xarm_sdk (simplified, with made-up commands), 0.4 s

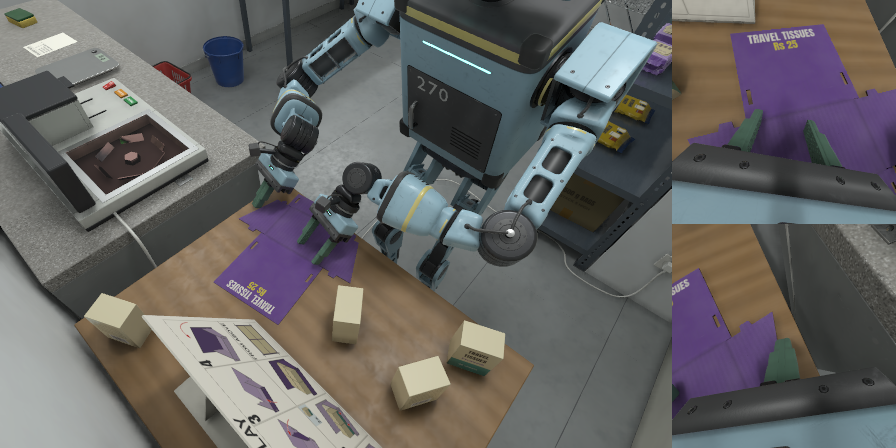R 538 -217 897, 63 -10 -77, -14 -99 1, 0. L 538 -18 900, 66 -10 -74, -21 -98 -6, 59. Base. Camera 864 370 1644, -45 -42 -79, -72 70 3
right.set_servo_cartesian([537.6, -217.3, 897.0, 179.0, -39.8, -7.6])
right.set_gripper_position(0)
left.set_servo_cartesian([538.4, -17.6, 899.7, -175.8, -41.7, -14.9])
left.set_gripper_position(454)
base.move(0.0, 0.0, 0.0)

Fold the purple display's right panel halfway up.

right.set_servo_cartesian([538.9, -206.3, 922.4, 180.2, -39.6, -5.1])
left.set_servo_cartesian([538.4, -17.6, 889.9, -174.4, -40.6, -15.9])
left.set_gripper_position(461)
base.move(0.0, 0.1, 0.0)
